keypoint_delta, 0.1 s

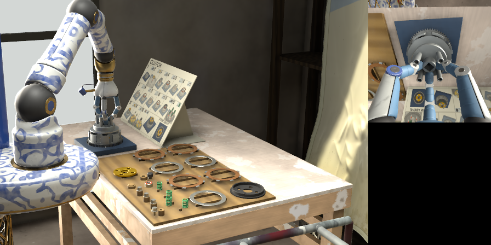R -284 599 2048, 1 100 -1, 5 1 100, 20, tips 0 -23 146, 18 10 146, -9 5 142. Base. Camera 708, 0 29 96, 100 -1 0

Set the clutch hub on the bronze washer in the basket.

R500504499500501516499500485t500512495i487486491m500500500 B500500500
